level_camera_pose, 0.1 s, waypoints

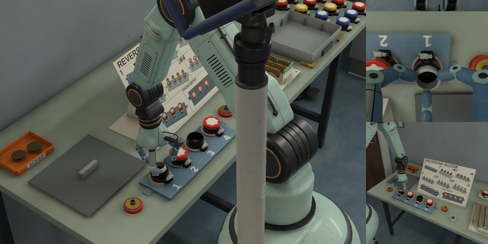R -62 1143 1225, 12 99 -8, -91 8 -42, 37, tips 0 -26 133, 23 13 133, -23 13 133. Base. Camera 1996, 0 62 78, 100 -1 0
R484786556512599492409508458037t500500500i500500500m500500500 B500500500

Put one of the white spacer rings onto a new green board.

R485787556501600500409501459023t500505497i492496496m509495495
